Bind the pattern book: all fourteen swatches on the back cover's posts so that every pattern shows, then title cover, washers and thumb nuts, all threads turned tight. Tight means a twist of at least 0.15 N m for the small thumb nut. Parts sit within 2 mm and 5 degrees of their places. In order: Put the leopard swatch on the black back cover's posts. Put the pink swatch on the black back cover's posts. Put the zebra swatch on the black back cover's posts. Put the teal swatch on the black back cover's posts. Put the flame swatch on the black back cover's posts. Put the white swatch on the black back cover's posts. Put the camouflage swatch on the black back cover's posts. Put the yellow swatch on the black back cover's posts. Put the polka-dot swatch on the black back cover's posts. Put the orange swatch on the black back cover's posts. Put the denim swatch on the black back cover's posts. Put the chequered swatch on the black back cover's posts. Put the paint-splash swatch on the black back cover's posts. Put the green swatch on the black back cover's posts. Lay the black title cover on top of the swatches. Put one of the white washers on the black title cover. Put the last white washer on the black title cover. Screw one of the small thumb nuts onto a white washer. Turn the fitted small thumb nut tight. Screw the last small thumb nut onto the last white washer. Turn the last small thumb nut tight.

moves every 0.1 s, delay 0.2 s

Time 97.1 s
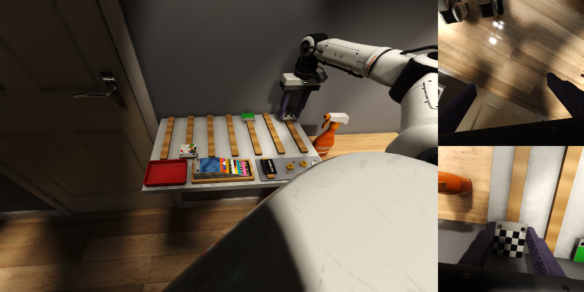C546 R571608396500600500400500499055e598539326 L399558254500600500424500435128e390502181 E460546

R461470469499524500500
R457481465499526500500
R453492463499526501500
R451498461499525501500
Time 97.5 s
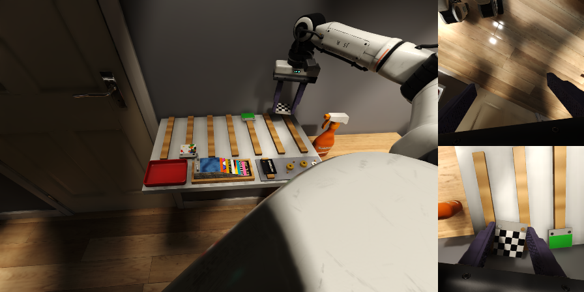C546 R557597385501600501405500530055e600538324 L399558254500600500424500435128e390502181 E460546

R450500461499524501500e490496507
R451501461499524501500e486494509
R451502461499524501500
R451502461499525501500
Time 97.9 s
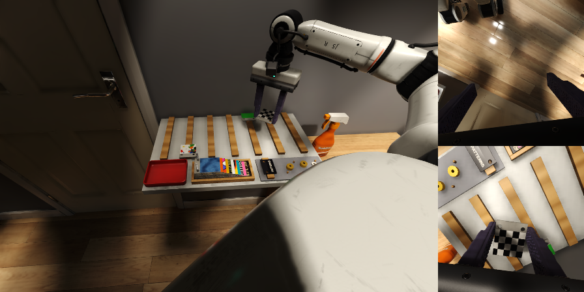C546 R533596366501600501426500567055e596537327 L399558254500600500424500435128e390503181 E460546

R450502461499525501500
R450501461499524501500
R452501461499524501500e463492517
R453501462499525501500
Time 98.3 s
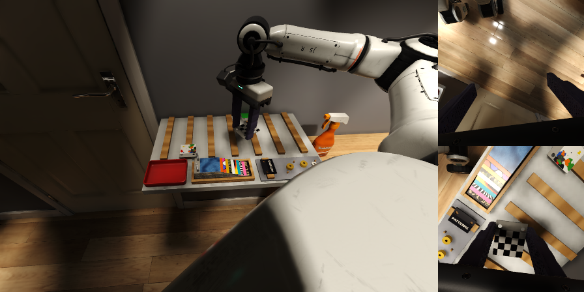C546 R511596349501600501456500590055e584535335 L399558254500600500424500435128e390502181 E460546

R455500464499523501500
R465501472500518501500
R476501481500513501500
R488500490
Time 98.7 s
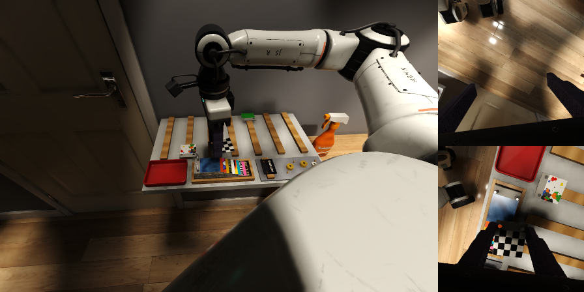C546 R494596335501600500485500599055e566532341 L399558254500600500424500435128e390502181 E460546

hold
hold
hold
R496502500500501500500
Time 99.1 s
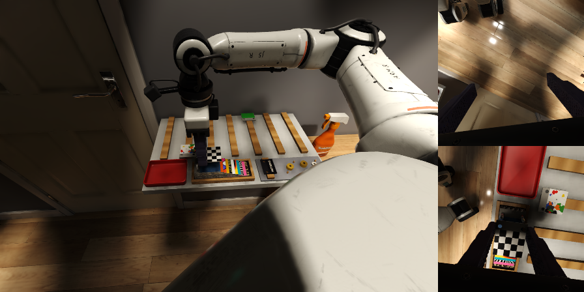C546 R489596331500600500493500600055e563532341 L399558254500600500424500435128e390502181 E460546

R492505500
R492505500
R495504500
R498504500
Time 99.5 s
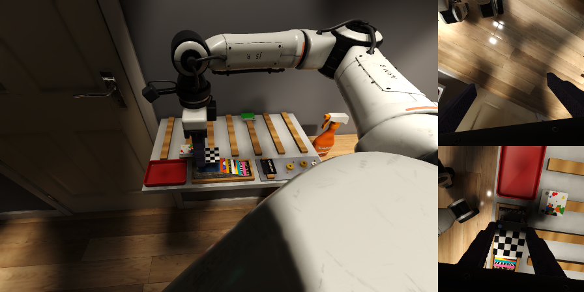C546 R487598331500600500494500600055e561533342 L399558254500600500424500435128e390502181 E460546

R500504500
R500504500
R500506500
R500512500
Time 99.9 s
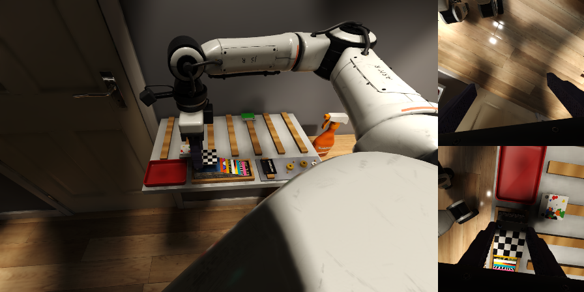C546 R486599331500600500494500600055e560533342 L399558254500600500424500435128e390502181 E460546

R500517500
R500515500e499501500
R500511500500500500513
R500505500
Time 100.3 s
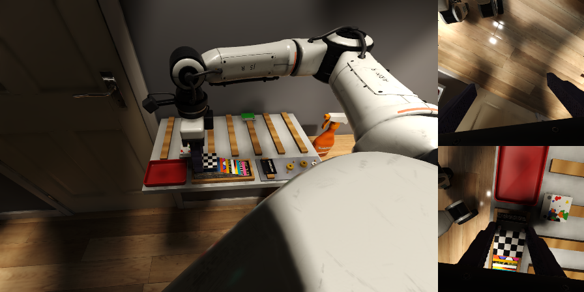C546 R486605331500600500494500600055e560535342 L399558254500600500424500435128e390502181 E460546

hold
hold
hold
hold
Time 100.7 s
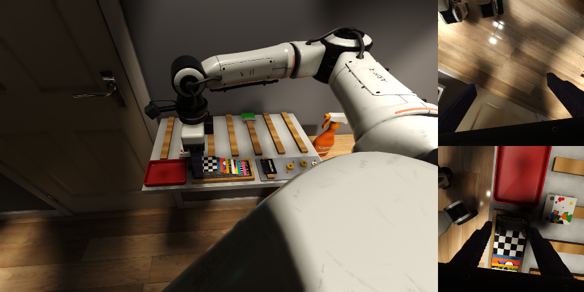C546 R486607331500600500494500600068e560535342 L399558254500600500424500435128e390502181 E460546

R500490500500494500500
R500480500500487500500
R499473501500479500500
R498473503500471500500
R493481511500467500500
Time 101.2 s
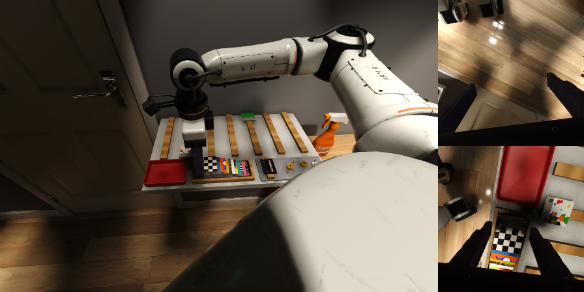C546 R486599331500600500475500597068e560532342 L399558254500600500424500435128e390502181 E460546

R488492519500466499500
R483499524500466499500
R482503526500466500500
R484508525500466500500
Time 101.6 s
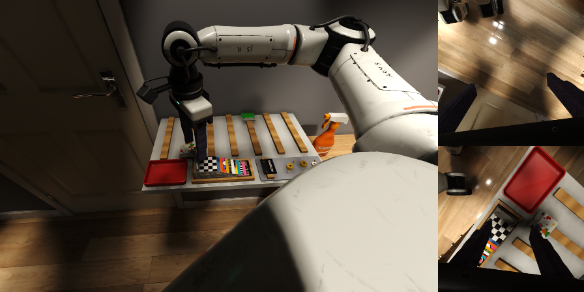C546 R481594339500600500430500572068e555532342 L399558254500600500424500435128e390502181 E460546

R486512522500466501500
R490518516501467501500e490506501
R493522510501467500500e494505500
R496524505501471500500
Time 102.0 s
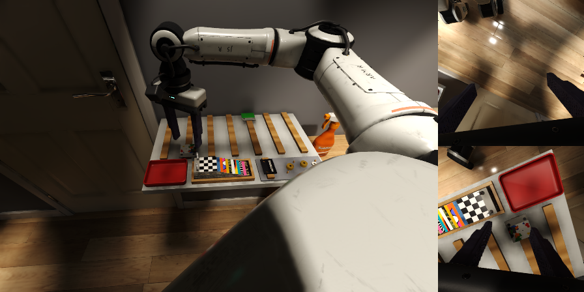C546 R475599348500600499406500534068e550534343 L399558254500600500424500435128e390502181 E460546

R498521502500478501500
R500512501500488501500
R501504500501496500500
hold
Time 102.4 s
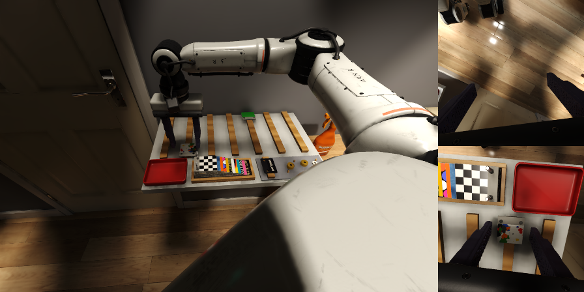C546 R474607350500600499400500495068e549537343 L399557254500600500424500435128e390502181 E460546

hold
R500509500
R500517500
R500517500
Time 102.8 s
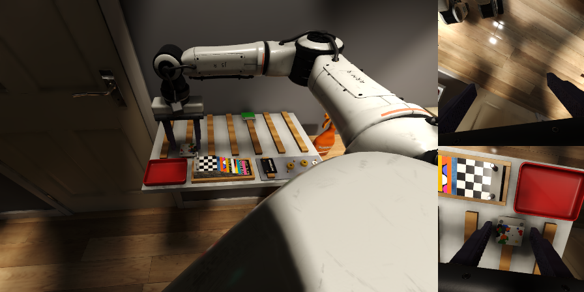C546 R474608350500600500400500493068e549537343 L399557254500600500424500435128e390502181 E460546

R500512500
R500506500
hold
hold
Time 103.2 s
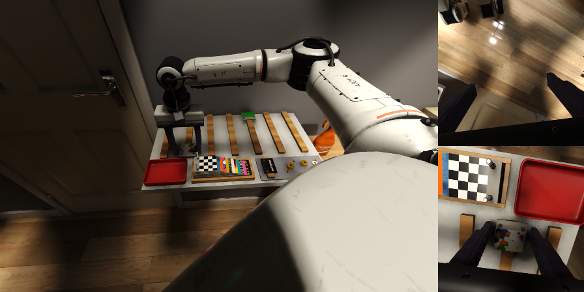C546 R474614350500600500400500493068e548540343 L399557254500600500424500435128e390502181 E460546

R500500500500500500476
hold
hold
hold
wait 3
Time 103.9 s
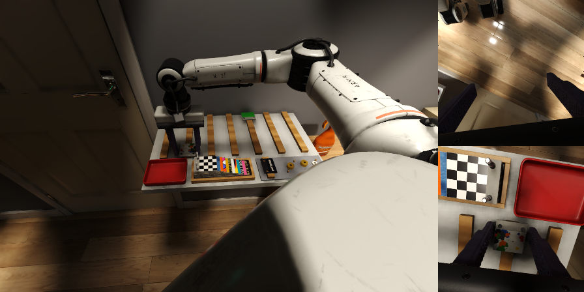C546 R474614350500600500400500494055e548540343 L399557254500600500424500435128e390502181 E460546

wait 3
R500491500500501500500
R500481500500503500500
R500475500500515500500
R501472499499529500500
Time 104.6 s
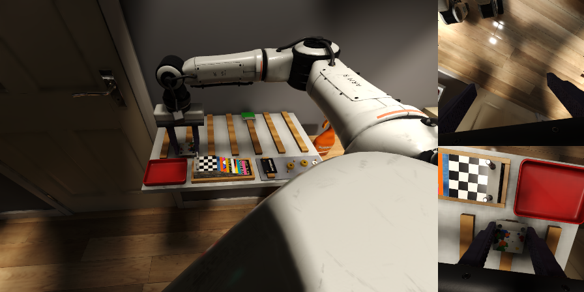C546 R474609350500600500400500499055e549538343 L399557254500600500424500435128e390502181 E460546

R502473497499534500500
R504477495500535500500
R507482491500535500500
R511487488500535500500e510491499
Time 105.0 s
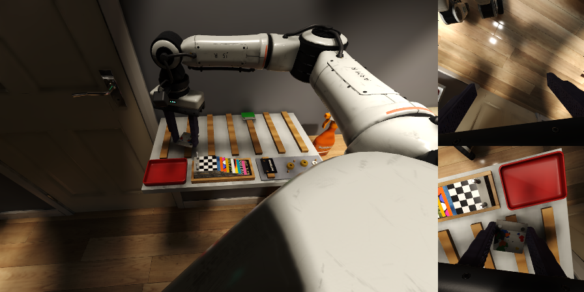C546 R475599348500600500410500543055e550534343 L399557254500600500424500435128e390502181 E460546

R515492484500535500500e515493499
R517497480499535500500e517497499
R518500478499535500500e517497498
R519501477499534499500
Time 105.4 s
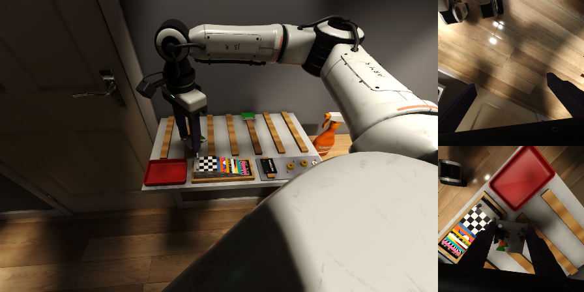C546 R481595341499600500445499584055e556532342 L399557254500600500424500435128e390502181 E460546

R518501479499531499500
R515501483500526500500
R508501490500515500500
hold
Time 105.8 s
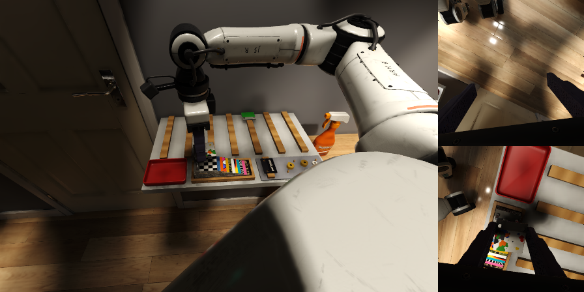C546 R488595332500600501489499599055e563530341 L399557254500600500424500435128e390502181 E460546

R500500500
hold
R500500500
R496502500
R492504499
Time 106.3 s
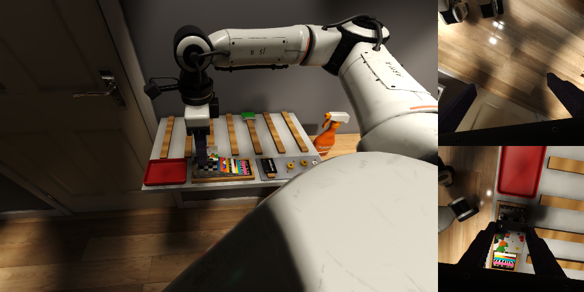C546 R489595331500600500493500600055e564530341 L399557254500600500424500435128e390502181 E460546

R493505499
R496505500500501500500
R498504500
R499504500
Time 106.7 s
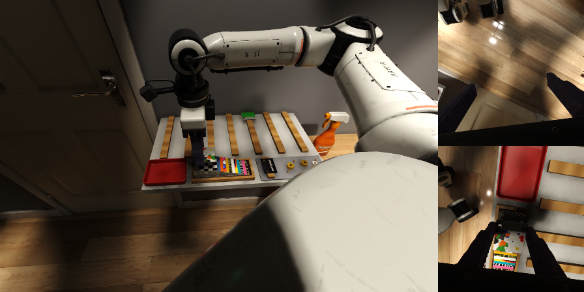C546 R487597331500600500493500600055e561531342 L399557254500600500424500435128e390502181 E460546

R499504500
R500505500
R500510500
R500515500
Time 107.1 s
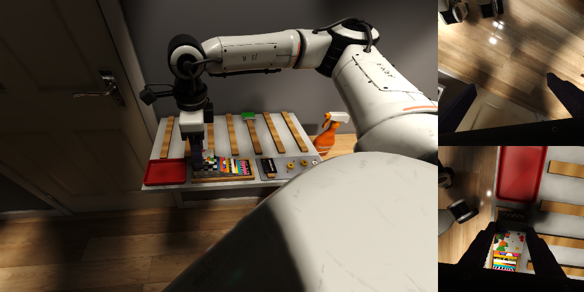C546 R486599331500600500494500600055e560532342 L399557254500600500424500435128e390502181 E460546

R500514500
R500510500500500500513
R501505500
R500501500
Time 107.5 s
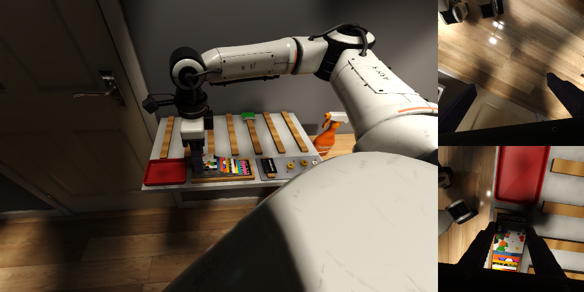C546 R486605331500600500494500600055e560534342 L399557254500600500424500435128e390502181 E460546

hold
hold
R500500500
hold
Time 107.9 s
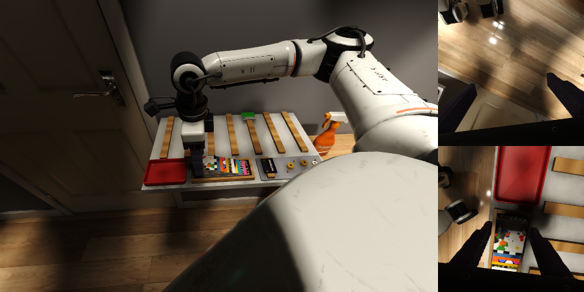C546 R486605331500600500494500600068e560534342 L399557254500600500424500435128e390502181 E460546

hold
R500490500500497500500
R500479500500493500500
R502473502500488499500
R506473508500483499500
R515482522500478499500
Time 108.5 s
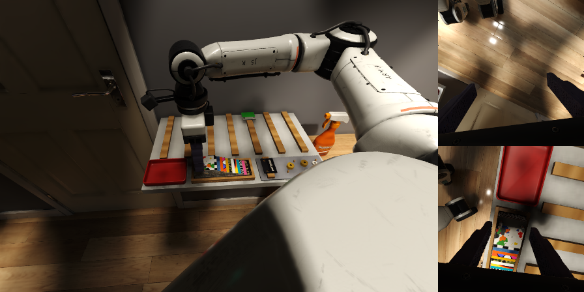C546 R486598331501600500483500599068e561532342 L399557254500600500424500435128e390502181 E460546

R525494537501475498500e524498495
R532501546501473498500
R533501549501472498500
R534502549501471498500
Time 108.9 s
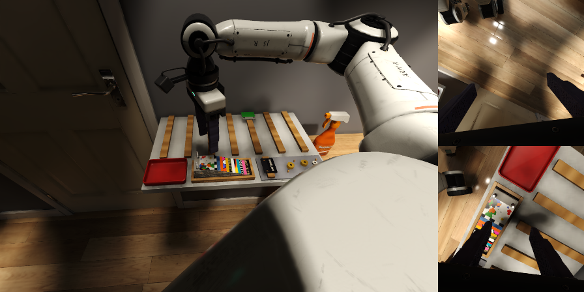C546 R496592346502600501448500586068e570530340 L399556254500600500424500435128e390502181 E460546

R534502549502471498500
R534502550502471499500
R533503550502471499500
R533507549503471499500e512501495
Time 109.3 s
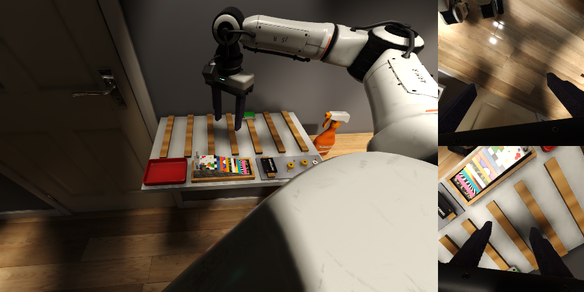C546 R512593368503600504416500555068e579533337 L399556254500600500424500435128e390502181 E460546

R531513547502471499500
R529521544502473499500
R526528539502475500500
R519524530501481500500
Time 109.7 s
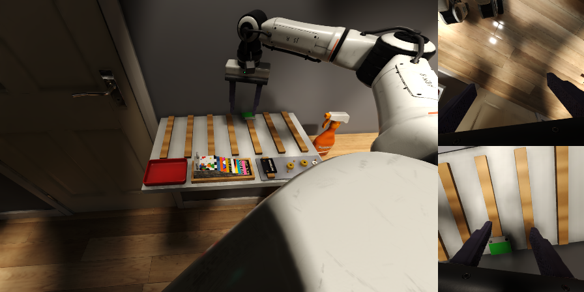C546 R526600389501600506401500515068e582536336 L399557254500600500424500435128e390502181 E460546

R512517519501488499500
R505509509501494499500
R501503503501498500500
hold
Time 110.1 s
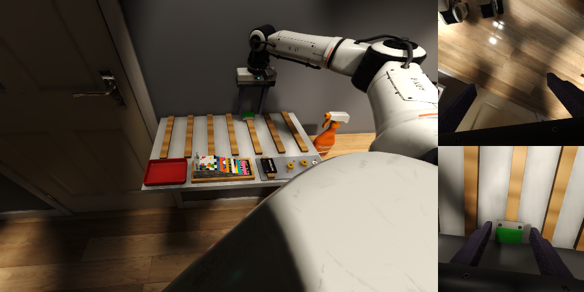C546 R532607398500600507400500494068e581538336 L399557254500600500424500435128e390502181 E460546

hold
hold
hold
R500508500
R501516500499500500500
